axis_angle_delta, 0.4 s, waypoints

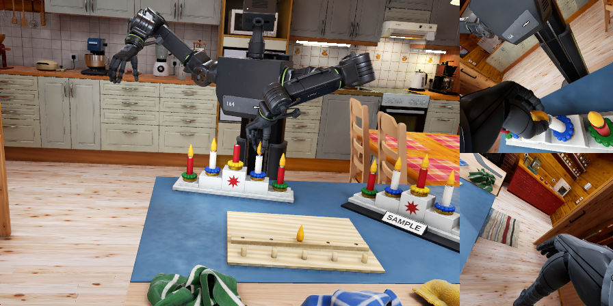R 494 -282 336, 0 0 -100, 100 0 0, 81, tips 13 -10 103, 18 89 104, 3 90 105, -11 90 102, -24 88 86. L 415 180 161, -2 -1 -100, 67 74 -2, 14, tips 14 -24 105, 21 -51 105, 5 -50 105, -8 -36 47, -18 -35 43. Base. Camera 1595 601 480, -88 -39 -26, -42 90 7

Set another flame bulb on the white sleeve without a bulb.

right position: 0.0 0.0 0.0
left position: 0.2 0.0 0.0; rotation: 0.17 -0.05 0.98 50.2; gripper: 3.1; thumb: -0.1 0.7 0.0; index: 0.0 -0.9 0.0; middle: 0.0 -1.0 0.0; ring: 0.0 0.1 0.5; little: 0.0 0.2 0.4
base: 0.0 0.0 0.0
